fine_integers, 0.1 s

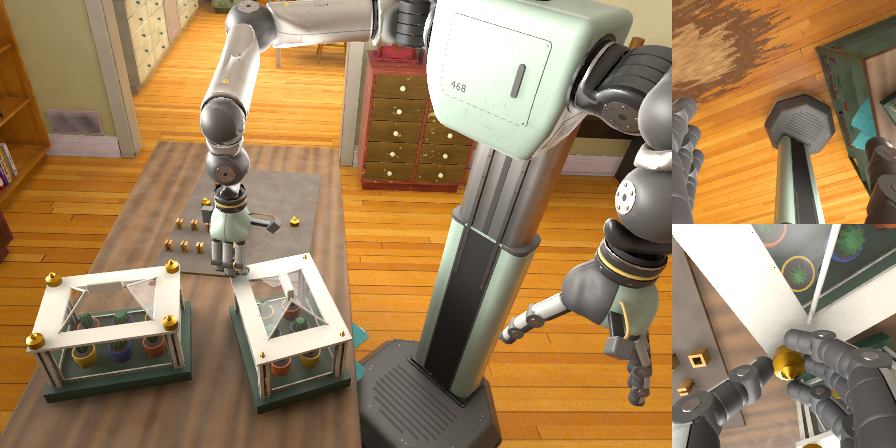R 568 -207 168, 1 1 -100, 76 65 2, 20, tips 0 -16 144, 23 9 144, 0 22 147, -23 8 144. L 448 383 377, -1 0 -100, 40 -92 0, 126, tips 0 76 145, 23 -74 147, 0 -74 147, -23 -74 147. Base. Camera 931 440 847, -56 -56 -61, -74 67 6
56839,-20672,16833,13149,28482,290,2034,0,-1634,14388,2303,933,14402,0,2170,14739,-2303,808,14414,44842,38330,37708,-30720,-6470,95,12610,0,7574,14486,2303,-7408,14653,0,-7408,14653,-2303,-7408,14653,0,0,0

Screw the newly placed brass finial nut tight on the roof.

56754,-20555,16856,19411,24596,249,590,0,-934,14188,2303,1033,14502,0,970,14439,-2303,908,14514,44832,38311,37721,-30716,-6469,97,12610,0,7576,14485,2303,-7410,14652,0,-7410,14652,-2303,-7410,14652,5,-14,-2
